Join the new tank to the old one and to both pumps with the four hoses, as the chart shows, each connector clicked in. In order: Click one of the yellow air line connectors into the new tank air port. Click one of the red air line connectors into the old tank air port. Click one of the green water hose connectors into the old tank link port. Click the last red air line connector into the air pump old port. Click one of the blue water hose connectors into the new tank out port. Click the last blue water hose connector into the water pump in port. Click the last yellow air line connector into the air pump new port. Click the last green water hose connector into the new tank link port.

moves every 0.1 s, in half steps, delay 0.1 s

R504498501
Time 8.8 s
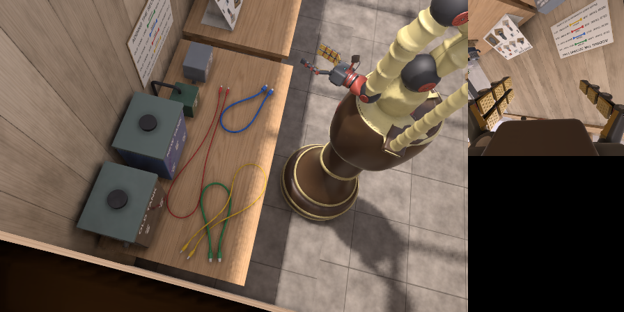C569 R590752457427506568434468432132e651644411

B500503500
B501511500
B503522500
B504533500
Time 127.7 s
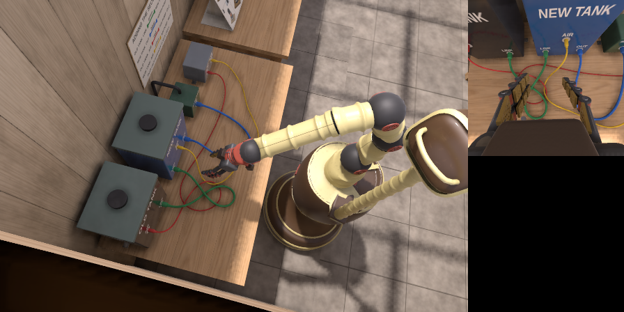C569 R493799354449585513525500597071e621694359

hold
R504496501
hold
hold
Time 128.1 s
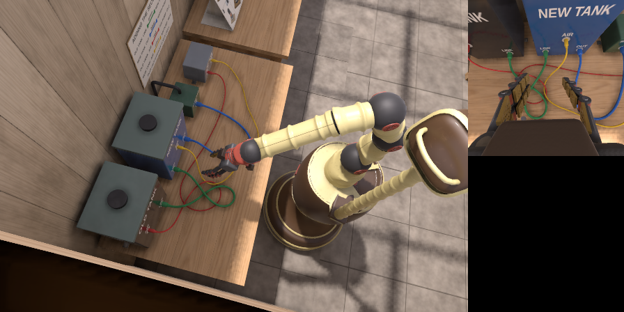C569 R493799354449585513525500597071e621693359

hold
hold
hold
hold
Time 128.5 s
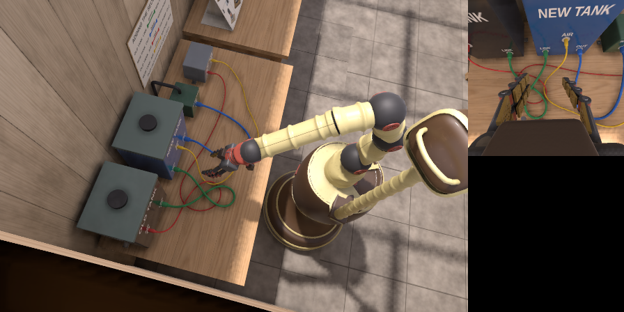C569 R493799354449585513525500597071e621693359

done
